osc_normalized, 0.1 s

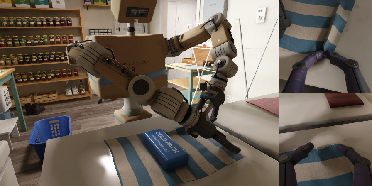R 623 6 29, 30 75 -59, 93 -37 1, 48, tips 0 -33 146, 0 31 147. L 484 40 17, 5 -55 -84, -99 -10 1, 0, tips 0 7 148, 0 -9 148. Base. Camera 889 -436 332, -83 46 -30, 49 87 -3

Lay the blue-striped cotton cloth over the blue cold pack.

[0.006, 0.004, -0.005, 0.000, 0.000, 0.000, 0.23, 0.000, 0.011, 0.001, 0.000, 0.000, 0.000, 0.000, 0.000, 0.000, 0.000, 0.000, 0.000, 1.00, 0.000, 0.000, 0.000, 0.000, 0.000, 0.000, 0.000, 0.000, 0.000]
